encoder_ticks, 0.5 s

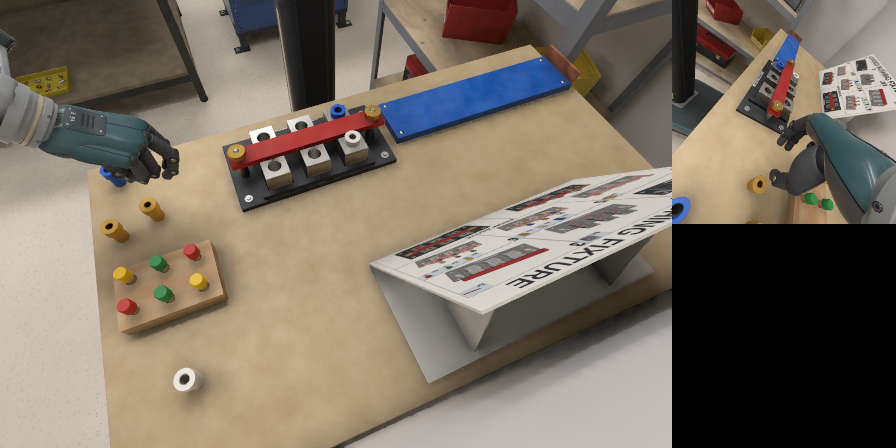R joints 81 95 -89 98 127 -77 -86, 367 -406 960, 0 1 -100, 13 99 1, 36, tips 15 21 124, 24 72 125, 6 72 125, -10 40 66, -21 39 60. Torso joints 699. Base. Camera 757 -259 1386, -43 17 -89, 37 93 0
2974,3130,1032,3164,3495,1169,1065,36,15,21,124,24,72,125,6,72,125,-10,40,66,-21,39,60,699,0,0,2048

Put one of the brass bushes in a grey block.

2933,3110,999,3079,3512,1205,985,37,15,21,124,24,73,125,6,72,125,-10,40,66,-21,39,59,699,0,0,2048
